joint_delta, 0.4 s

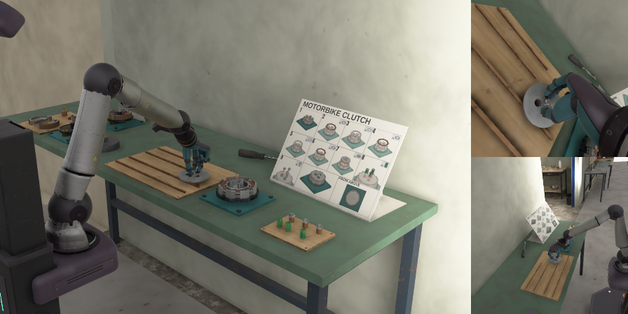R joints 7 21 15 102 10 22 -23, 577 86 32, 0 0 -100, 94 33 0, 26, tips 15 26 125, 24 67 125, 6 68 125, -10 40 66, -21 39 59. Torso joints 540. Base. Camera -635 -1314 787, 66 66 -36, 70 -71 0

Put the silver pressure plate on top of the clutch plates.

R500501500501500499500488t500507500i499495500m500495500r500500500l500500500 B500500500
